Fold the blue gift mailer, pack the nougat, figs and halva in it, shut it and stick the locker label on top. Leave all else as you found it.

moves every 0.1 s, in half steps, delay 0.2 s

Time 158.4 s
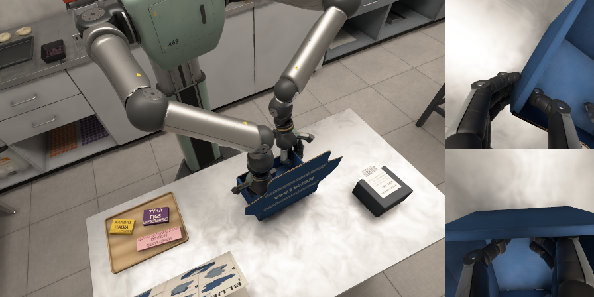C553 R506712357500600500454500589029t500477644i523524646m500524646r477524646e442602360 L538711391521594473441490420012t500514643i523493643m500484645r477486644e569596447

L504500504498498500500
hold
L504502504
R496510502 Lt500480490i500502499r500504499
R502472504
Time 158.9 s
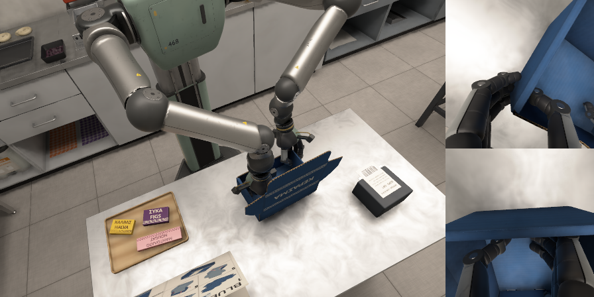C553 R506712357500600500454500589029t500477644i523524646m500524646r477524646e442602360 L538711391521594473441490420012t500514643i523493643m500484645r477486645e569596447

R508430508500502500500r500501501
R514406510504508496500 Lt500481491i500503499m500512496
R514414510508516494500t500501500i500499501m500498500r500499501
R516442510510526490500t500503499i500500501r500499500e484478488 Li500505498
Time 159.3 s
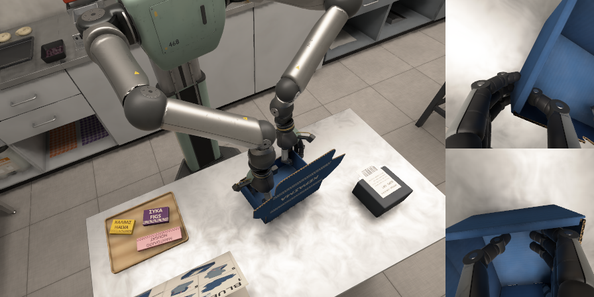C553 R507706358500600500455500589031t500475645i523524646m500525647r477524646e441598359 L538711391521594473441490420011t500512643i523493643m500484645r477487644e569595448

R522472511514530486500t500502500i500499500e482500488
R524488509514532484500r500499500e478514489
R522494511514532486500t500504499i500497499m500498499r500497499
R522494511514530484500t500501500i500499500m500499500r500499500
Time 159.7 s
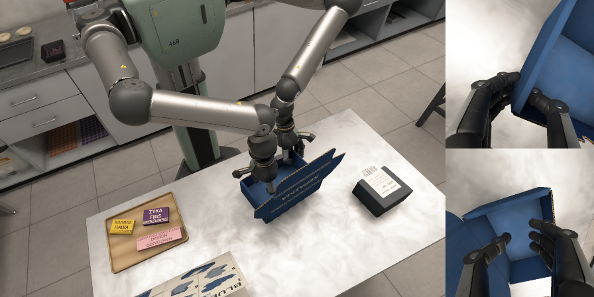C553 R511692360508599507471496595028t500477645i523524647m500523647r477524647e436593357 L538711392521594473442490419010t500512643i523493643m500484645r477487645e569595448

R524494511516532484500
R524494511516532484500t500503499i500499500m500498500r500499500
R522494511514532484500t500501500i500499500m500499500r500499500
R522494511514532484500t500502500i500496500m500496500r500496500
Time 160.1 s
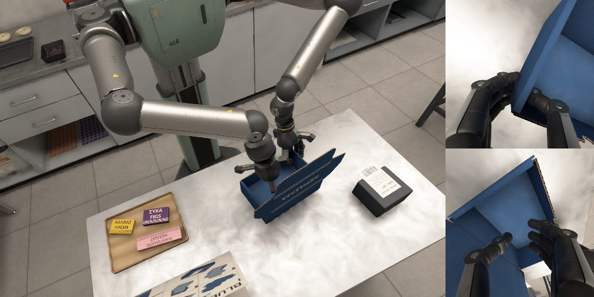C553 R517691362522597514493487599026t500478645i523522646m500522646r477522646e431598354 L538711392521594473442490419010t500511643i523493643m500484645r477487645e569595448

R522496513516530486500t500503500i500498500m500498500r500498500
R522500513518530488500t500500501i500499500m500499500r500499500
R520502511518530488500t500502500i500497500m500497500r500497500
R516506510520530491500i500499500m500499500r500499500
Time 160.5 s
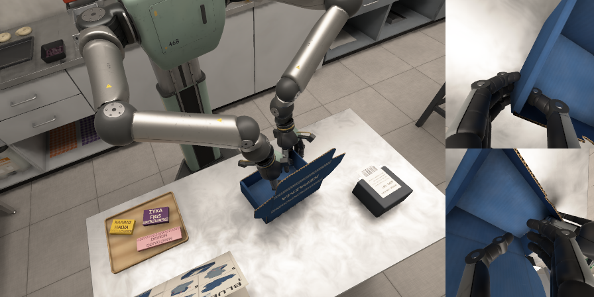C553 R523690364536592518515476596021t500480644i523520646m500519646r477520646e425604352 L538711392521594473442490419010t500511643i523493643m500484645r477487645e569595448

R512510508524530493500t500506498i500497499m500496499r500497499
R512516510526528493500t500502500i500498500m500498500r500498500 Li500506498
R510518508526526495500t500503500i500496500m500496500r500496500
R510518508528526495500t500501501
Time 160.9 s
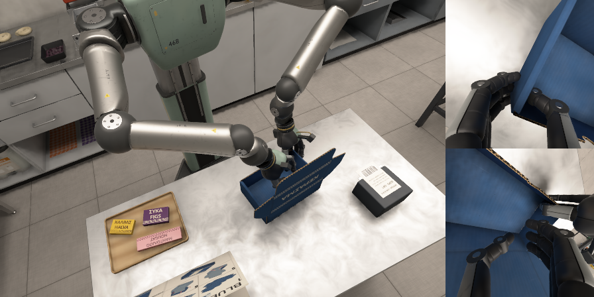C553 R527691366546586522534460585018t500482644i523518646m500518646r477518646e421611353 L538711392521594473442490419010t500511643i523493643m500484645r477487645e569595448

R510518508528526495500t500501500i500499500m500499500r500499500
R510518510528526495500t500508497i500497499m500496499r500497499
R508518508526526495500t500502500i500498500m500498500r500498500
R508518510526528495500i500500501m500499500r500499500
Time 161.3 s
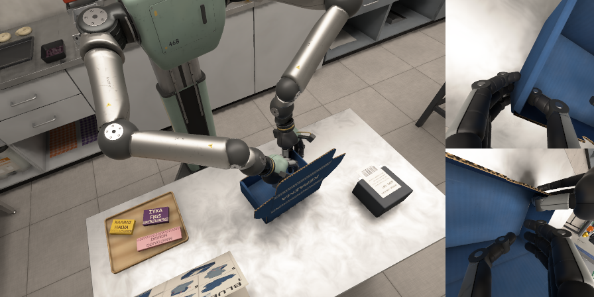C553 R530695368553579530547443567012t500484645i523515646m500514646r477515646e418619354 L538711392521594473442490419010t500511643i523493643m500484645r477487645e569595448

R510516510526526495500t500503499i500498499m500498499r500498499
R510518510526526495500t500500501i500499500m500498500r500499500
R512524510526524495500t500499500i500499500m500501500r500501500
R516540512520520497500t500503499i500498500m500499500r500499500
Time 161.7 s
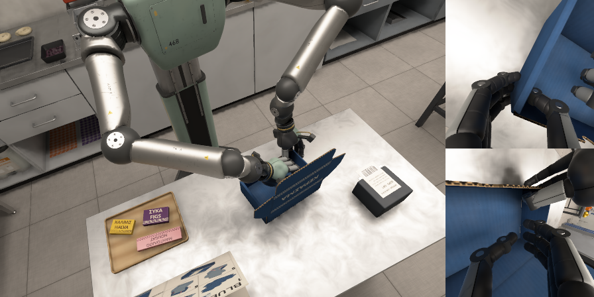C553 R532699370562571533557430544007t500487644i523514646m500512646r477513646e415628357 L538711392521594473442490419010t500511643i523493643m500484645r477487645e569595448

R524552515514514498500t500499501i500500501m500500501r500501501 Li500507497r500503500
R524540517t500501501i500497501m500498501r500497501
R522514513t500503499i500498500m500498500r500498500e528502509
R520500509t500500501i500499500m500499500r500499500
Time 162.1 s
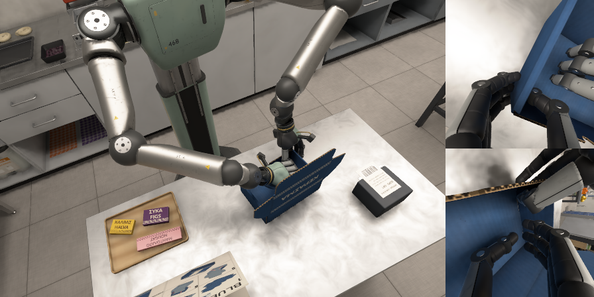C553 R537707372568565534561424524005t500489644i523512646m500512646r477513646e417637362 L538711392521594473442490419010t500511643i523493643m500484645r477487645e569595448

R518498512t500501500i500499500m500499500r500499500
R516500512t500499501i500499500r500499500
R516498510
R512498508
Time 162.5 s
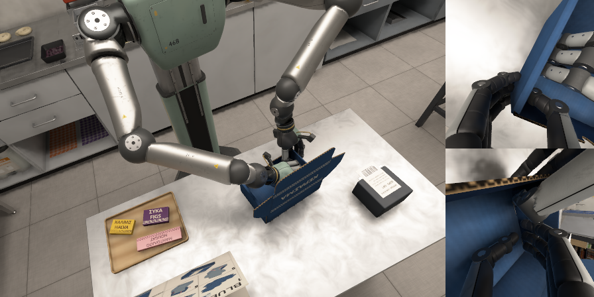C553 R541709374568564535560424523003t500489644i523511647m500510647r477511646e421637363 L538711392521594473442490419010t500511643i523493643m500484645r477487645e569595448

Lt500483491i500509496m500513496
Ri500504502
Ri500505502
Ri500506502
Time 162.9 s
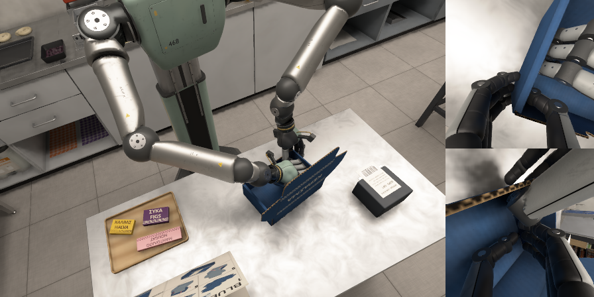C553 R544709375568564535560424523004t500489645i523506645m500510647r477511646e424637364 L539711392521594473442490419008t500510643i523492643m500484645r477488645e570595448

Ri500506503
Ri500507503
Ri500508503
hold
R498494502i500508503
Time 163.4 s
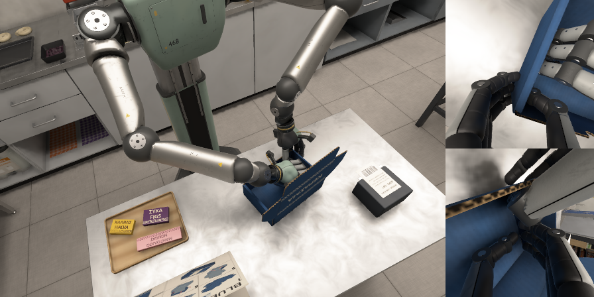C553 R544709375568564535560424523004t500488645i523507646m500510647r477511646e424637364 L539711392521594473442490419008t500510643i523493643m500485645r477488645e570595448

R484470488498498498500i500509503 Lt500484492i500510495
R469446475496494492500
R475450477490488486500i500502501
R492464486486482482500i500496499
